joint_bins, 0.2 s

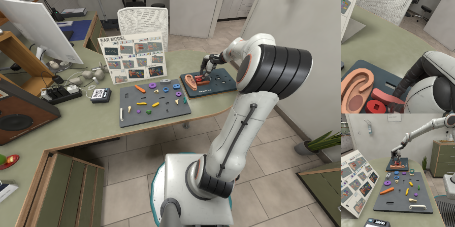R joints 18 22 92 28 50 -64, 713 -78 65, -2 20 -98, 98 19 2, 1, tips 22 51 176, 23 83 177, 10 64 90, -15 61 79, -32 60 72. Torso joints 297. Camera 13 156 602, 56 0 -83, 0 -100 0

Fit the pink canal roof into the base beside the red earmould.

128 129 129 130 126 127 0 128 128 128 128 128 128 128 128 128 128 128 128 128 128 128 128
